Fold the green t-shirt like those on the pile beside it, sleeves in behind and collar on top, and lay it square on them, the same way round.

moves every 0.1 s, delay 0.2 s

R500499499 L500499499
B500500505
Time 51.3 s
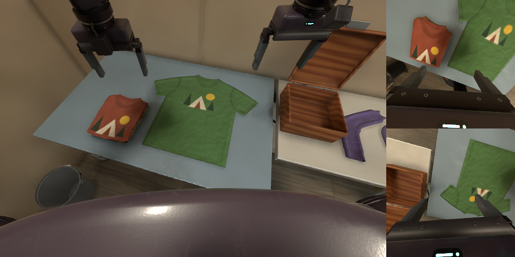C560 R556571340500600500400500495110e597498276 L452577340500600500600500505110e409498277

B500500519
L499500498 B500500537
B500500551
B500500559
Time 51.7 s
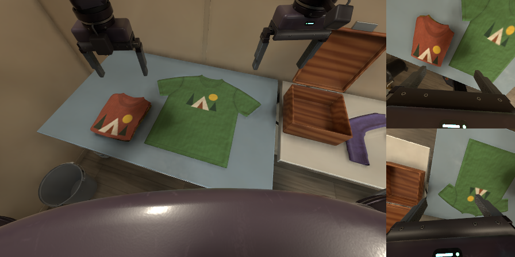C560 R556571340500600500400500495110e596498276 L452577340500600500600500505110e409498277

B500500561
B500500558
B500500547
B500500531
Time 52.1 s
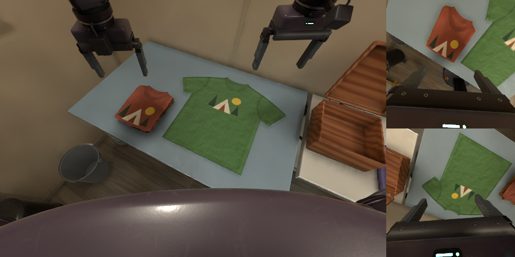C560 R557570340500600500400500495110e597497276 L452577340500600500600500505110e410498277

B500500514
hold
hold
hold
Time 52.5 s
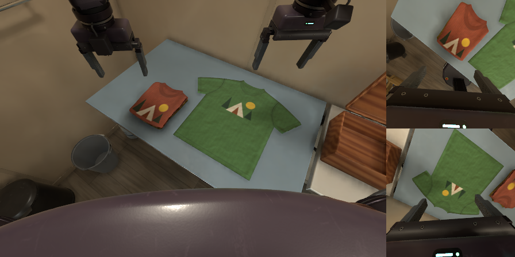C560 R557570340500600500400500495110e597497276 L452577340500600500600500505110e410498277

hold
hold
hold
R502499499
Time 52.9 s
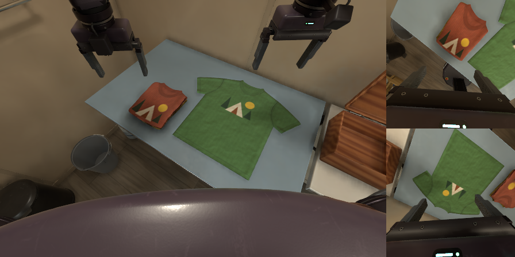C560 R556571340500600500400500495110e597497276 L452577340500600500600500505110e409498277

R506498499501500500500
R510496500
R513494500502500500500
R517493500503500500500e504498492
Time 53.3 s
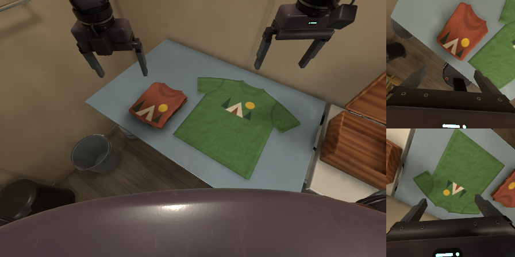C560 R559570340500600501400500495110e598498275 L452577340500600500600500505110e409498277

R522493500503500500500e505497489
R526492500503501500500e506499488
R529492499503501500500e508500486
R532491497504500500500e510501484
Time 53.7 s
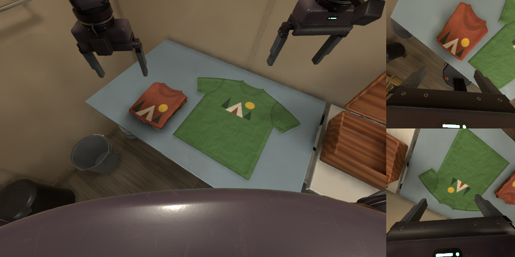C560 R568567341500600505400500496110e601497269 L452577340500600500600500505110e409498277

R534491496504499500500e511502482
R536493494504499501500e512504481
R537494492504499501500e513506479
R538496490504499502500e513507479
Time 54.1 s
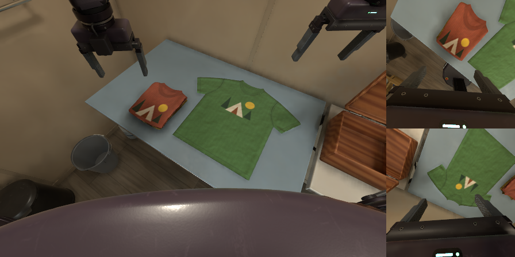C560 R584564340498599511400499495110e607498260 L452577340500600500600500505110e409498277

R539499488504498502500e514509478
R538502486504497502500e515512478
R535506485504497503500e515515479
R532510484504496504500e515518480
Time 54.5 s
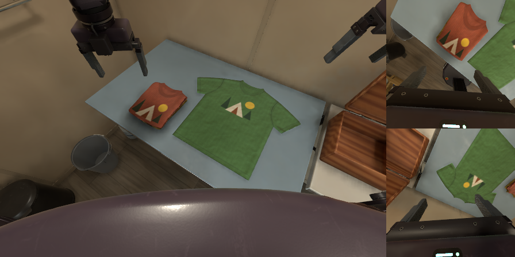C560 R601563335494598517401495491110e614503249 L452577340500600500600500505110e409498278

R529514484504494504500e515521481
R525518484504492504500
R520521486503491505500
R514525488503490505500
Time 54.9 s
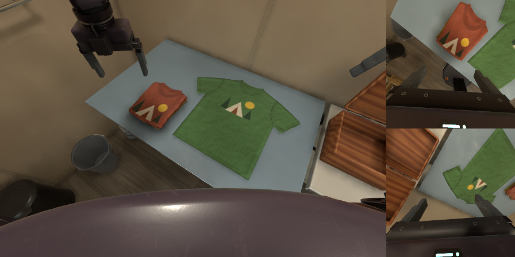C560 R614570329485596522402489481110e621513239 L452577340500600500600500505110e409498278

R507528490504488505500e513529492
R501530493505486505500e513533496
R495532496505484505500e511532501
R489532498505482505500e510533504
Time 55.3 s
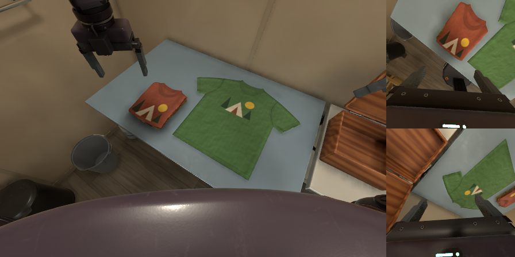C560 R618582325472593524409483463110e627526235 L452577340500600500600500505110e409498278

R484531501505481504500e508531511
R478529505506479503500e507530513
R474528507506478503500e506529517
R471524508507477502500e504525520
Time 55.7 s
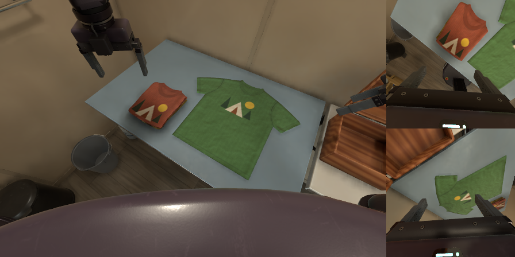C560 R612597326459589521425481436110e630540238 L452577340500600500600500505110e409498278

R468522509507476501500e502521524
R468518510508475499500e500517527
R468515509508474498500
R469512509508474498500e497511527
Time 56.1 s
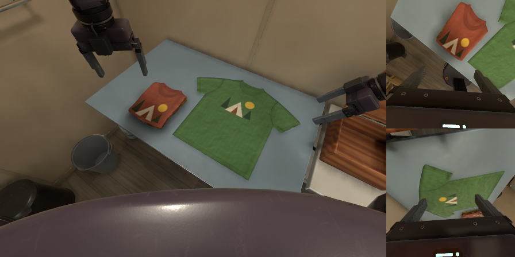C560 R599607331451586514455488412110e631549247 L452577340500600500600500505110e409498278

R471510509508474497500e496508528
R473507509509475496500e495500528 Le502501502
R477505508508475494500e494495527
R479502508509474493500e492493527
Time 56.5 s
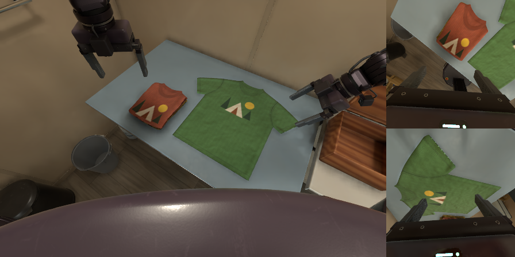C560 R586612335451587505491501400110e630552258 L452578340500600500600500505110e409499277

R484501507508476493500e492490526 Le502501502
R489500506507477492500e493487522
R494498506507479491500e490484521
R497497505506480491500e491485519
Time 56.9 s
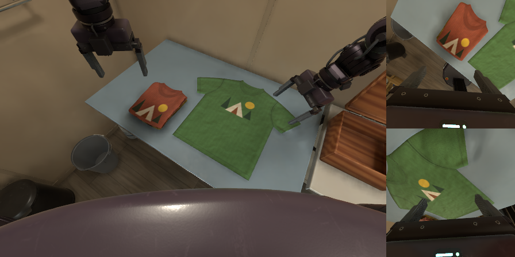C560 R579613339461592499530512405110e627547268 L452577340500600500600500505110e409498277

R500495505505481491500e491484517
R503495504504483491500e491481514
R505494504504485491500e491483512
R507492504504486491500e491484511
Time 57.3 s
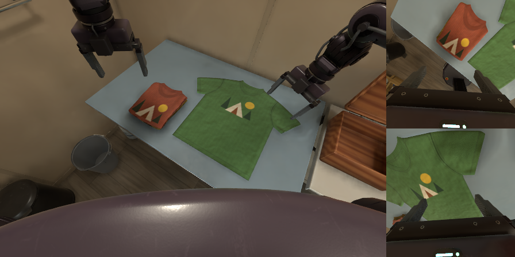C560 R580612341474597496558512419110e623540275 L452577340500600500600500505110e409498277

R508492504504487491500e492481507
R509492503503489492500e492482506
R509492502502490493500e492486507
R509492502502491493500e493487505
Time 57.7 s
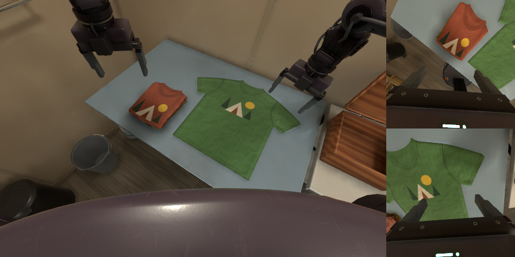C560 R583608344488599498574508433110e620532277 L452577340500600500600500505110e409498277

R509492502502493494500e493488505
R508493501501495495500e494490504
R506494501501496496500e495493504
R504495500501497497500e496494503
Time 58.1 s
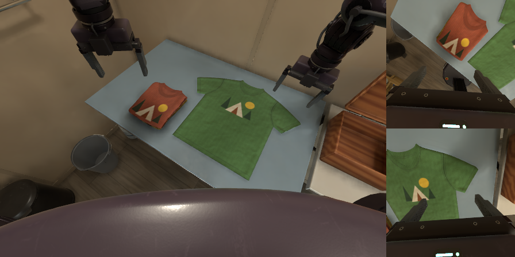C560 R588606345497600499582502442110e618528278 L452577340500600500600500505110e409498277

R502497499500498498500e496495503
R501498499500499499500
hold
hold
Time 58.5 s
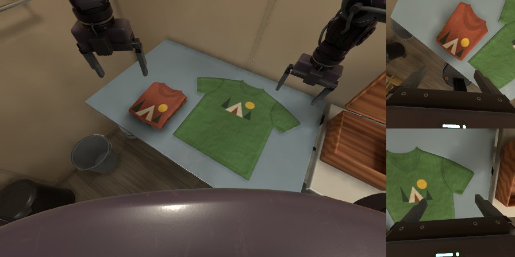C560 R589604345500600500584500445110e617526278 L452577340500600500600500505110e409498277

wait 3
R498498498
hold
hold
R499499498
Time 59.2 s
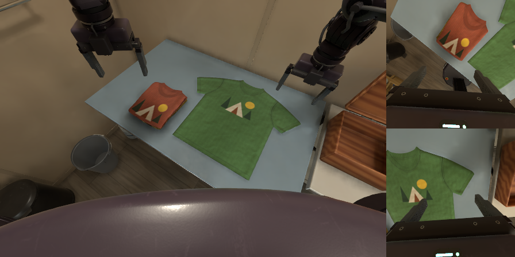C560 R589604345500600500583500445110e617526278 L452577340500600500600500505110e409498277

hold
R499499499
R499499500 L503500497
R499499502500500500496 L507500494500501500496
R499499503 L513500492500503500500
R499500505500500500492 L518501490500503500492
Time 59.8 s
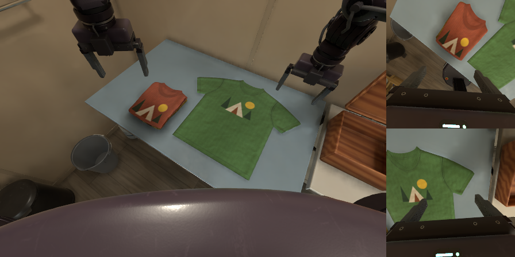C560 R589604346500600500583500445110e617526278 L454577339500600500600500504110e409498277

R499501507 L523502486500504500500
R499501508500500500495 L527503484500505500491
R499501509 L531505483500505499500e511498506
R499503510501500500495 L534507481500506499495
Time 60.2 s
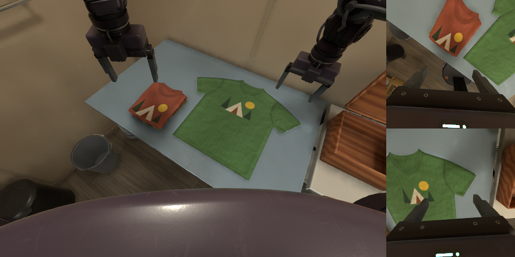C560 R589605349500600499583500445097e615525281 L464578334499600500600501498097e412498279

R499504510 L534508481500507500500
R499504510500500500495 L533509481500507500495
R499505510 L532510482500506499500
R498505510500499499495 L531512483500506499495e518502511
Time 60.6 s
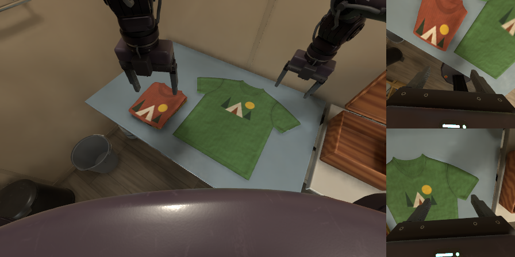C560 R589607354500600500583500445087e612525285 L479582326499600500599501488087e418498283

R498506509 L530513483500506499500e520501510
R499506509501500500495 L529514483500506500495
R499507509 L528514483500507500500
R499508509500500500495 L527515484500507499495
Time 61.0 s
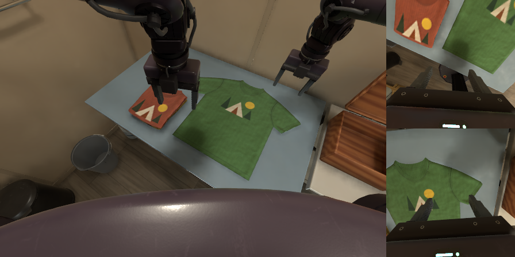C560 R589610359500600500584500446077e609526289 L493588319499600500598500479077e426498287

R499508508 L525516485500506499500e518514517
R498508508501500500495 L524517485500506499494e519519521
R498509508 L523518486500507500500e521519519
R499510508500500500495 L523519486500507500495e523518516
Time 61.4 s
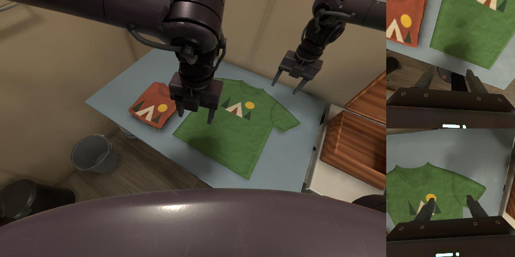C560 R588614363500600500584500446067e606527292 L505595312500600500595500469066e434504294

R499510507 L522519486500506500500e523516513
R499510507500500500495 L522519486500506499495
R499510507 L520520487501506499500
R498510507501500499495 L518521488501506500495
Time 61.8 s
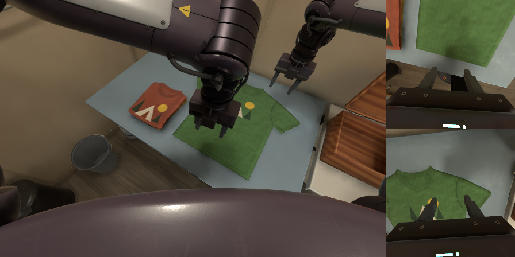C560 R588619367500600500584500446057e603529296 L515604307500600500592500460056e444511300

R499510506 L517521488500507500500
R499510506500500500495 L518521488500507499495
R499511506 L516521489500506499500
R498511506 L515521489500506500500e519520506
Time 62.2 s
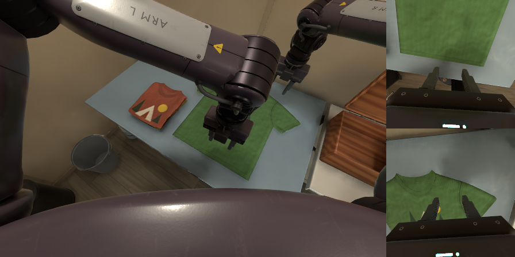C560 R588624370500600500584500446047e600532300 L524614302500600500587500451046e454516302

R498512506 L514523490500504500500e519524507
R499513505 L513524490e516526507
R499514504 L511525491e513528507
R498514503e495517507 L509526493e513525504
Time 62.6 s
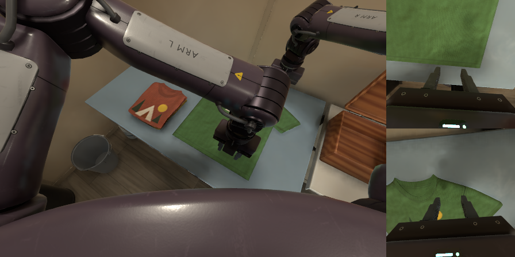C560 R588630373500600500584500446047e597536303 L530624298500600500584500446046e462525304

R498511503 L506523494501501500500e509523504
R499509502 L505518495e506523504
R499506501 L503513496e506518502
R499504500 L501509497e503509501
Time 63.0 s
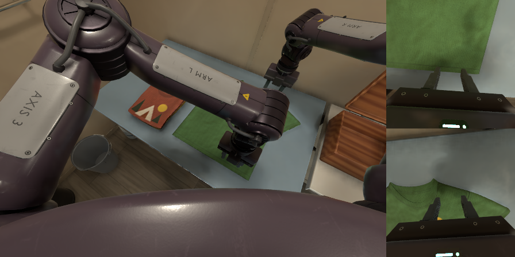C560 R587635375500600500584500445047e595540305 L534634295500600500583500445046e467536306

R499502499 L500504498
hold
hold
hold
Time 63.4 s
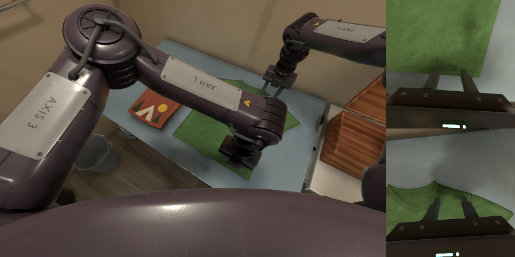C560 R587637376500600500584500446047e595541305 L534637295500600500584500445046e468538306

hold
hold
L499499498
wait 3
R499500498 L498501499
R499504499501501500500 L498505500499500499500
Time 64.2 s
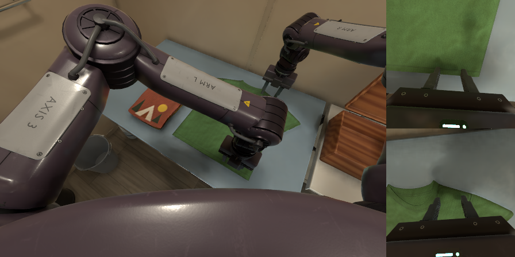C560 R587637376500600500584500446047e595541305 L534637295500600500584500445046e468538306

R499508499 L499508500
R499509499 L500509500
R499505499 L500507499
R499500498 L499503499
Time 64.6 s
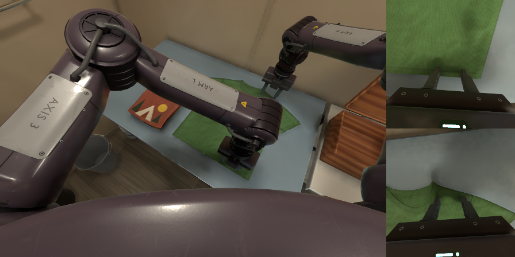C560 R587640376500600500583500445047e595543305 L534640295501600499583499445046e468540307

R499498498500500500497
L499501499
R499501499
R499501498500500500509
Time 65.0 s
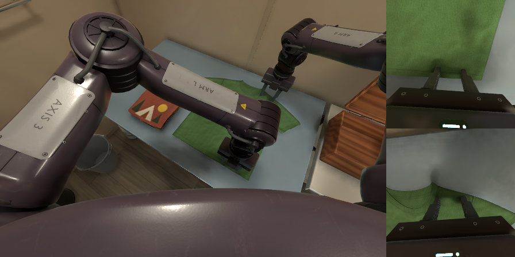C560 R587641376500600500583500445047e595543306 L534641295501600500583499445046e468541307

hold
R500501499 L499502499
hold
hold
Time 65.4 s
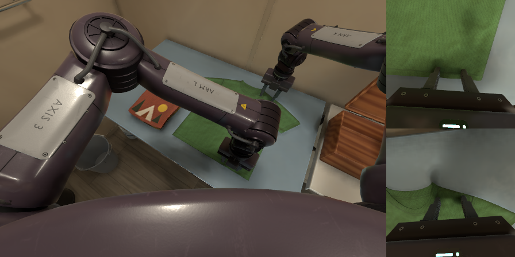C560 R587641376500600500583501445046e595543306 L534641295501600500583499445046e468541307

R499502498 L499501499
hold
L499502499
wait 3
R499502498500500500494 L499502499500499500494
hold
L499501499500500500500
